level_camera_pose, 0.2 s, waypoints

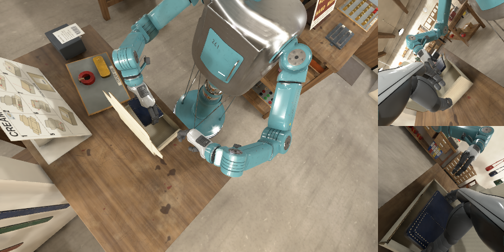R -64 718 330, -9 99 -6, 62 1 -79, 96, tips 16 -25 115, 22 119 117, 4 118 119. L 105 680 180, -28 96 4, 65 22 -73, 34, tips 16 -23 124, 21 -71 126, 4 -71 125. Base. Camera 822, 15 93 34, 99 -16 0
R484679333491599494562501421096t500500500i500500500m500500500 L526670295472596504565522427034t500500500i500500500m500500500 B500500500

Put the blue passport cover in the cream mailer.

R488687325491599492569500428096t499508503i499491504m500495501
